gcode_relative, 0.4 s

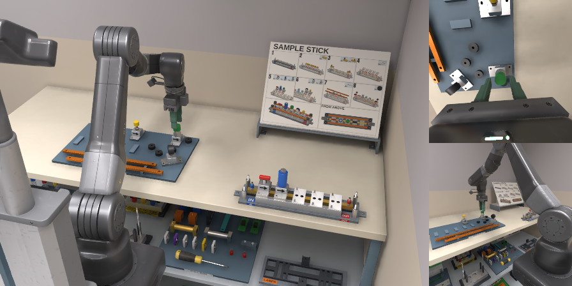R 657 3 96, 0 0 -100, 100 0 0, 41. Base. Camera -699 -518 933, 81 23 -54, 26 -96 -1

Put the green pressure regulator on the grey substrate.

G91 G1 X-0.2 Y0.1 Z-48.2
